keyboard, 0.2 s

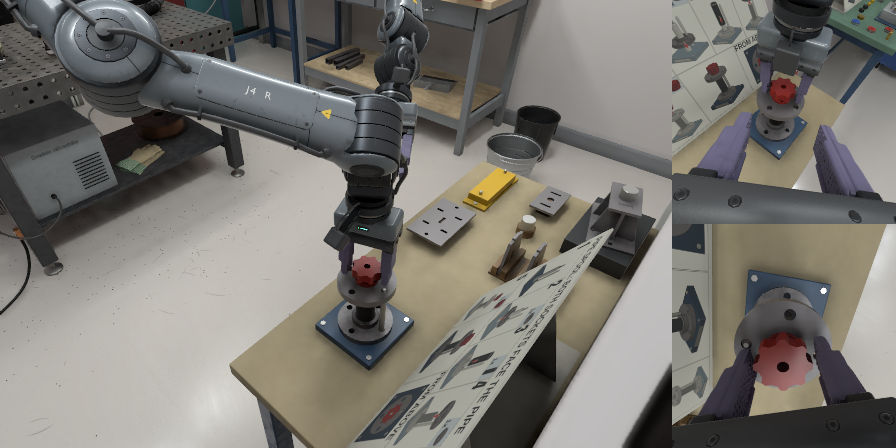R 42 535 520, 0 100 0, -92 0 38, 58. L 73 435 667, -18 53 -83, -98 0 21, 62. Base. Camera 689, -1 64 77, 100 1 0

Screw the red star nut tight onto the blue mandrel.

R> q25
